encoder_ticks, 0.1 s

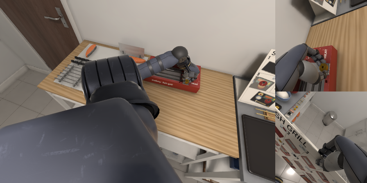R joints -4 124 7 125 93 -68 85, 417 -375 334, -16 14 -98, 73 -65 -21, 0, tips 15 39 125, 21 54 125, 4 50 126, -13 47 121, -27 50 109. L joints -1 38 12 108 41 -74 -1, 482 414 87, -1 1 -100, -100 6 1, 18, tips 15 -30 124, 23 -62 125, 6 -63 125, -10 -41 57, -22 -41 52. Torso joints 796. Base. Head 73 56. Camera 72 68 645, 17 53 -83, 95 -30 0
2000,3460,2125,3474,3110,1272,3013,0,15,39,125,21,54,125,4,50,126,-13,47,121,-27,50,109,2033,2483,2185,3281,2514,1208,2033,18,15,-30,124,23,-62,125,6,-63,125,-10,-41,57,-22,-41,52,796,0,0,2048,2873,2686

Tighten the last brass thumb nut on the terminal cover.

2001,3459,2123,3475,3109,1272,3013,0,14,53,119,20,46,122,5,45,124,-12,45,121,-27,49,109,2055,2558,2165,3185,2764,1230,1726,3,16,-40,121,22,-54,123,6,-56,123,-10,-41,57,-21,-41,51,797,0,0,2048,2872,2685
